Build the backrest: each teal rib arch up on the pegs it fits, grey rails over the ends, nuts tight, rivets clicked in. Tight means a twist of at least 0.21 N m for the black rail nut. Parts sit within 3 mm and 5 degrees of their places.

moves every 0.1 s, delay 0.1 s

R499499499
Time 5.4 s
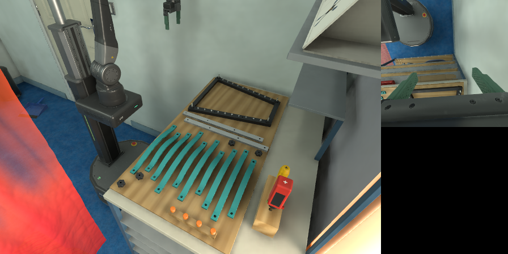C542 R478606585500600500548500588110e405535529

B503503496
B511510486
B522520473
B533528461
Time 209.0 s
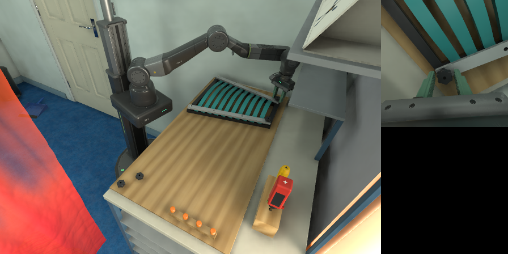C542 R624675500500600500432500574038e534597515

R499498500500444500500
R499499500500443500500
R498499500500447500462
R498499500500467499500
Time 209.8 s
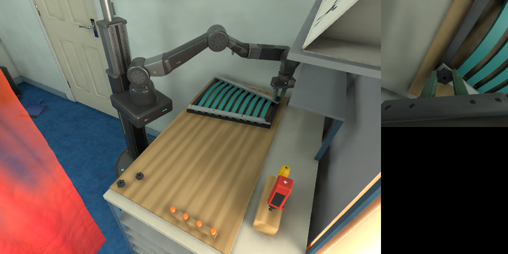C542 R624675500500600500400500490028e534597515

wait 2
R498499500500523500500
R498499500500547500500
R498499500500556500500
R499499500500556500500
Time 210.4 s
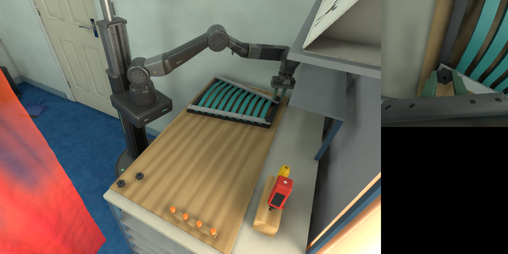C542 R624675500500600500406500534028e534597515

R499499500500556500500
R499499500500557500500
R499499500500557500500
R499499500500556500500
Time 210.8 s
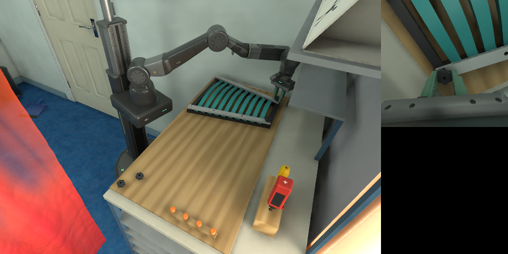C542 R624675500500600500462500593028e534597515

R499499500500556500500
R499499500500557500500
R499499500500557500500
R499499500500556500500
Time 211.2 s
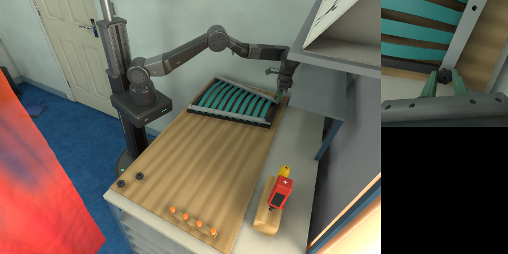C542 R624675500500600500544500590028e534597515

R499499500500556500500
R499499500500557500500
R499499500500557500500
R499499500500556500500
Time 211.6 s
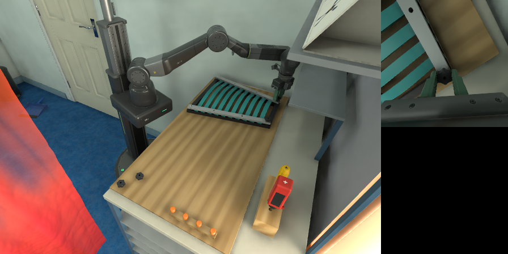C542 R624675500500600500596500528028e534597515

R499499500500556500500
R499499500500554500500
R499499500500541500500
R498499500500527500500
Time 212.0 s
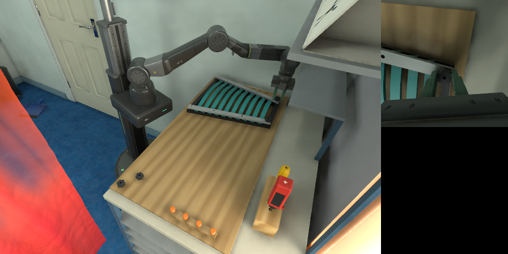C542 R624675500500600500587500451028e534597515

R498499500500520500500
R498499500500519500500
R498499500500519500500
R499499500500517500515
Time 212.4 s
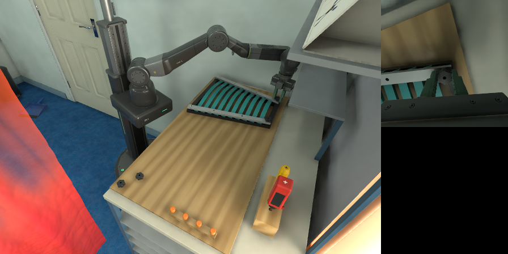C542 R624675500500600500568500427028e534597515

R499499500500511500510
hold
hold
hold
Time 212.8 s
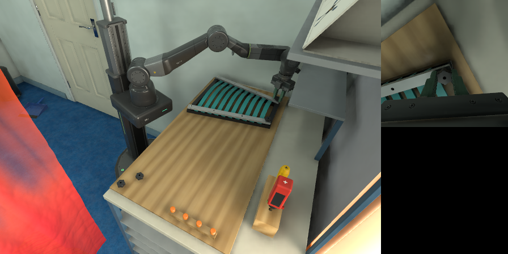C542 R624675500500600500557500418031e534597515

R498499500
hold
R498498500
hold
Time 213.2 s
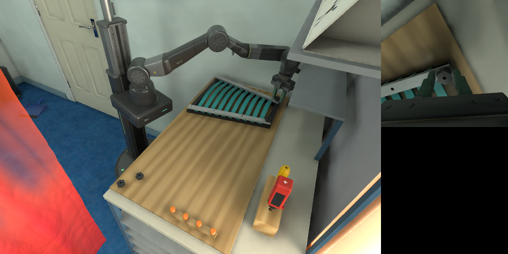C542 R624675500500600500558500418038e534597515

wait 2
R499499500500477500500
R499499500500453500500
R498499500500444500500
R498499500500444500500
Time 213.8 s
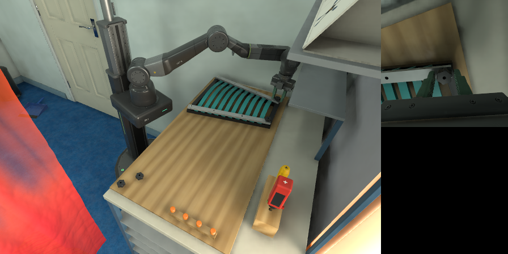C542 R624675500500600500587500451038e534597515

R499498500500444500500
R499499500500444500500
R498499500500443500500
R498499500500443500500
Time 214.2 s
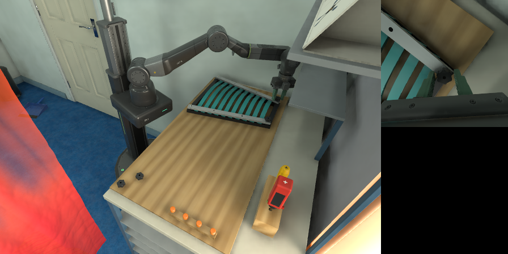C542 R624675500500600500595501531038e534597515

R499498500500444500500
R499499500500444500500
R498499500500444500500
R498499500500444500500
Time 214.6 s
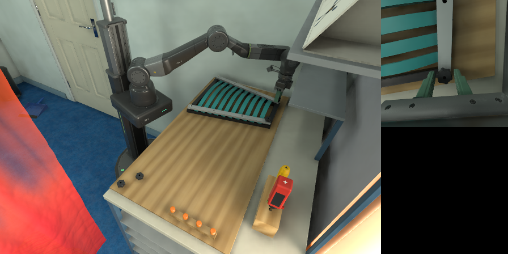C542 R624675500500600500540500592038e534597515

R498498500500444500500
R499499500500443500500
R499499500500443500500
R498499500500444500500
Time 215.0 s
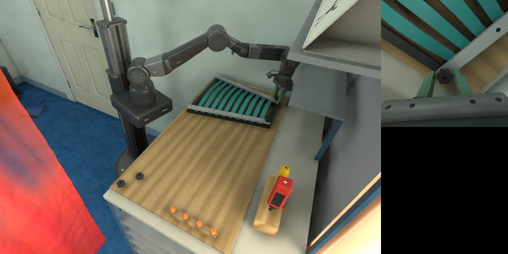C542 R624675500500600500459500591038e534597515

R498499500500444500500
R499499500500444500500
R499499500500444500500
R498499500500447500462
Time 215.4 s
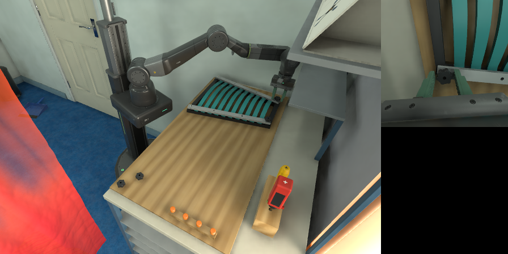C542 R624675500500600500405500531038e534597515

R498498500500467500500
R499498500500488500500
hold
hold
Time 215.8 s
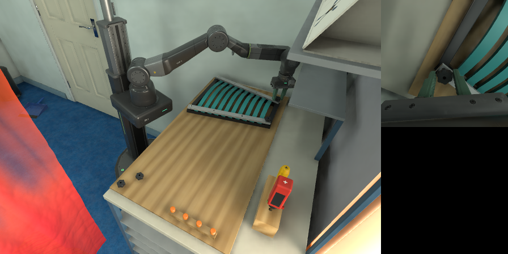C542 R624675500500600500400500491028e534597515

hold
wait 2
R498499500500523500500
R498499500500546500500
R499499500500556500500
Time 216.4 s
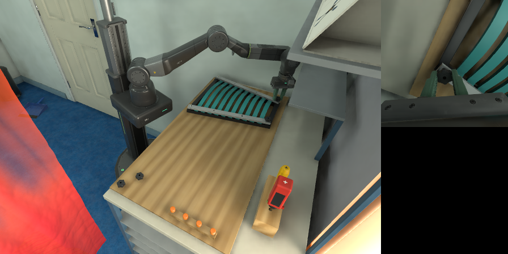C542 R624675500500600500401500514028e534597515

R499499500500556500500
R499499500500556499500
R499499500500557500500
R499499500500557500500
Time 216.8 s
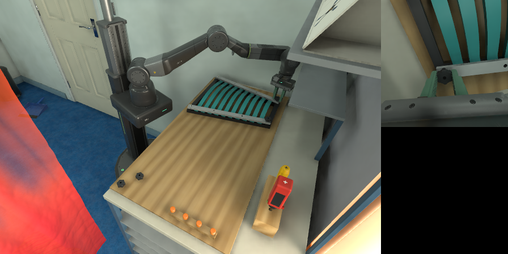C542 R624675500500600500444500583028e534597515

R499499500499556500500
R499499500499556500500
R499499500499556500500
R499499500499557500500
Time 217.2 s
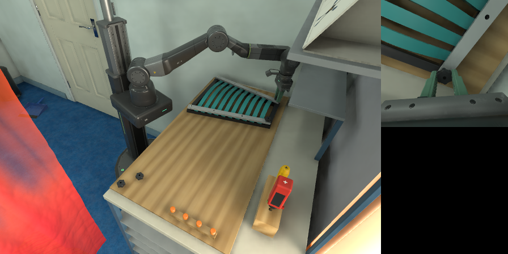C542 R624675500500600500524500597028e534597515

R499499500499557500500
R499499500499556500500
R499499500499556500500
R499499500500556500500
